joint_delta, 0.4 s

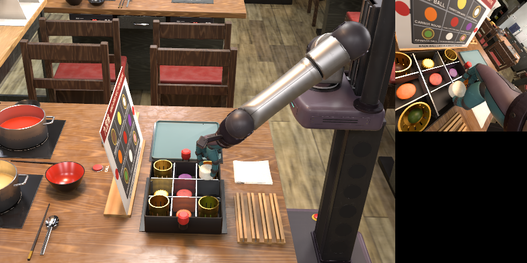R joints -86 61 -49 90 8 54 102, 430 318 127, 0 0 -100, 58 -82 0, 26, tips 15 18 124, 15 74 126, 6 43 69, -10 41 62, -21 40 56. Torso joints 700. Base. Camera 473 1589 1060, -1 -84 -54, -100 -1 3

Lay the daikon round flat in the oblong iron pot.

R501531517474512502519485t500504499i500495499m500500500r500500500l501500500
